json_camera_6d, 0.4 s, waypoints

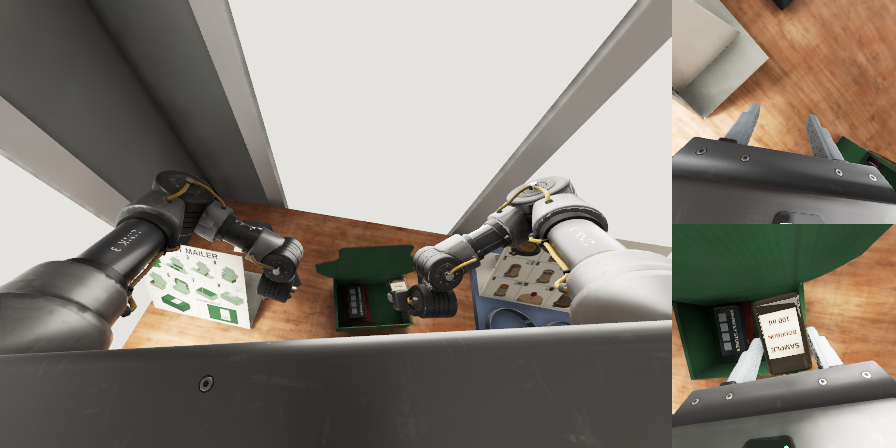R 203 220 705, -6 24 97, 99 -13 9, 62. L -171 200 747, -14 26 95, 91 -34 22, 65. Base. Camera 850, 0 -54 -84
{"right": {"position": [0.203, 0.220, 0.705], "rotation": [-0.151, -0.961, 0.233, 0.987, -0.132, 0.095], "gripper": 0.062}, "left": {"position": [-0.171, 0.200, 0.747], "rotation": [-0.386, -0.902, 0.193, 0.912, -0.342, 0.225], "gripper": 0.065}, "base": [0.000, 0.000, 0.000]}

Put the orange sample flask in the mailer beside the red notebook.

{"right": {"position": [0.170, 0.226, 0.719], "rotation": [-0.049, -0.969, 0.241, 0.999, -0.045, 0.024], "gripper": 0.056}, "left": {"position": [-0.172, 0.200, 0.747], "rotation": [-0.387, -0.902, 0.193, 0.912, -0.343, 0.224], "gripper": 0.065}, "base": [0.000, 0.000, 0.000]}
